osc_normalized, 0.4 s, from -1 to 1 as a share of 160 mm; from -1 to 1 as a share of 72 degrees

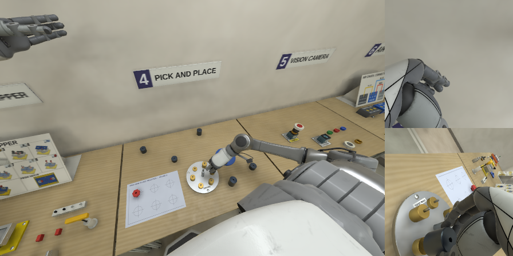R 375 -321 87, 30 5 -95, -7 100 3, 32, tips 14 25 134, 26 74 136, 6 73 135, -11 46 60. L 694 76 713, -6 -99 9, -100 7 1, 104, tips 9 10 133, 25 -112 135, 7 -113 135, -11 -113 131. Camera 126 -41 761, 61 -35 -71, -49 -87 0

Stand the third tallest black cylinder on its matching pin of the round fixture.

[0.000, -0.003, -0.058, 0.000, 0.000, 0.000, 0.65, 0.000, 0.000, 0.000, 0.000, 0.000, 0.000, 0.000, 0.000, 0.000, 0.000, 0.000, 0.000, 0.000, 0.000, 0.000, 0.000, 0.000, 0.000, -1.00, 0.000, 0.000, 0.000, 0.000, 0.000, 0.000, 0.000, 0.000, 0.000, 0.000, 0.000, 0.000]
